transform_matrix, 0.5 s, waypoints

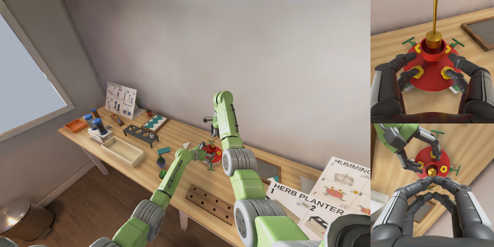R 651 -221 223, 0 -1 -100, 100 -2 0, 0, tips 18 -5 146, 18 8 146, -18 7 146, -18 -6 146. L 632 -189 78, 48 -70 -53, -83 -56 0, 60, tips 18 38 147, 18 -38 147, -18 -38 147, -18 38 146. Base. Camera 115 -4 779, 76 -4 -64, -5 -100 0
right matrix: 0.017 1.000 0.001 0.651 1.000 -0.017 -0.010 -0.221 -0.010 0.001 -1.000 0.223; gripper: 0.000; thumb: 0.018 -0.005 0.146; index: 0.018 0.008 0.146; middle: -0.018 0.007 0.146; ring: -0.018 -0.006 0.146
left matrix: 0.295 -0.829 0.476 0.632 -0.441 -0.560 -0.701 -0.189 0.847 -0.003 -0.531 0.078; gripper: 0.060; thumb: 0.018 0.038 0.147; index: 0.018 -0.038 0.147; middle: -0.018 -0.038 0.147; ring: -0.018 0.038 0.146
base: 0.000 0.000 0.000

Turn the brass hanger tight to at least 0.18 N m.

right matrix: -0.895 0.446 -0.003 0.652 0.446 0.895 -0.007 -0.221 0.000 -0.008 -1.000 0.226; thumb: 0.018 -0.003 0.145; index: 0.018 0.004 0.145; middle: -0.018 0.004 0.144; ring: -0.018 -0.002 0.145
left matrix: 0.304 -0.829 0.469 0.632 -0.451 -0.559 -0.696 -0.189 0.839 0.000 -0.544 0.065; middle: -0.018 -0.043 0.148; ring: -0.018 0.035 0.147
